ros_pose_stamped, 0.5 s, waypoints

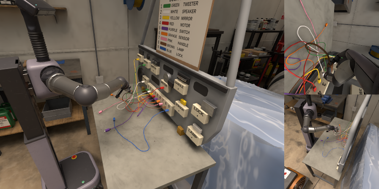R 518 -199 179, 68 -10 -73, 14 99 0, 4, tips 15 27 91, 15 49 92, 5 38 53, -8 36 47. Base. Camera 20 -1002 673, 53 70 -48, 81 -59 3
pose: {position: {x: 0.5179, y: -0.1986, z: 0.1787}, orientation: {x: 0.066, y: 0.927, z: -0.027, w: 0.368}}
gripper: {position: 0.0037}
thumb: {thumb_x: 0.0153, thumb_y: 0.0271, thumb_z: 0.0909}
index: {index_x: 0.0154, index_y: 0.0489, index_z: 0.0923}
middle: {middle_x: 0.0050, middle_y: 0.0380, middle_z: 0.0526}
ring: {ring_x: -0.0082, ring_y: 0.0357, ring_z: 0.0473}
base: {forward: 0.0000, left: 0.0000, turn_left: 0.000}

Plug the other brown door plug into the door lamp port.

pose: {position: {x: 0.5171, y: -0.1975, z: 0.1796}, orientation: {x: 0.066, y: 0.927, z: -0.028, w: 0.368}}
gripper: {position: 0.0000}
thumb: {thumb_x: 0.0178, thumb_y: 0.0488, thumb_z: 0.0759}
index: {index_x: 0.0204, index_y: 0.0277, index_z: 0.0755}
middle: {middle_x: 0.0050, middle_y: 0.0380, middle_z: 0.0525}
ring: {ring_x: -0.0082, ring_y: 0.0349, ring_z: 0.0480}
base: {forward: -0.0378, left: -0.0914, turn_left: -0.102}
